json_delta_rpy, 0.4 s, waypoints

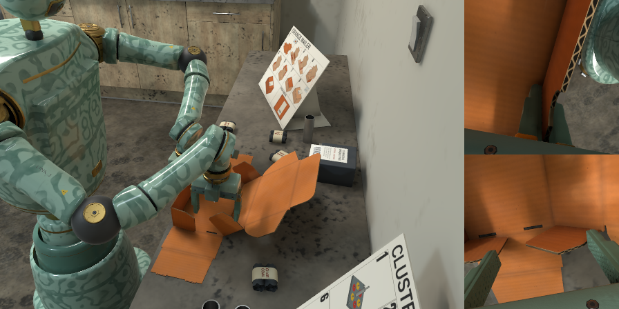R 532 -115 85, -5 2 -100, 100 -8 -5, 95. L 423 37 15, -1 0 -100, -100 10 1, 3. Base. Camera 694 -791 758, -14 80 -58, 99 16 -2

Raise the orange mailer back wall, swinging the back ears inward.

{"right": {"position": {"x": -42.2, "y": 4.8, "z": -7.7}, "rotation": {"roll": -0.2, "pitch": -0.6, "yaw": 0.0}, "grip": 0.78}, "left": {"position": {"x": 2.7, "y": -0.2, "z": -3.4}, "rotation": {"roll": 0.3, "pitch": -0.3, "yaw": 1.1}, "grip": 0.00}, "base": {"forward": -0.1, "left": 0.0, "turn_left": 0.0}}
